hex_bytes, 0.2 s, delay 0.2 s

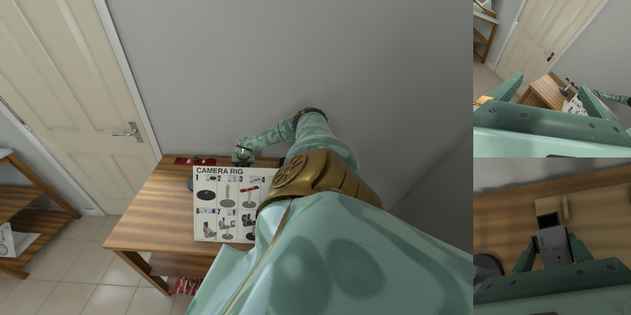R 31 573 659, -2 88 47, 100 0 3, 63. L -415 303 -154, -27 7 96, 86 -43 28, 110. Base. Head -63 38. Camera 647, 0 62 78, 100 0 0

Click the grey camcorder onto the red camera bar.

8C47186D27D47F185385E800800800800800800000800800800800800
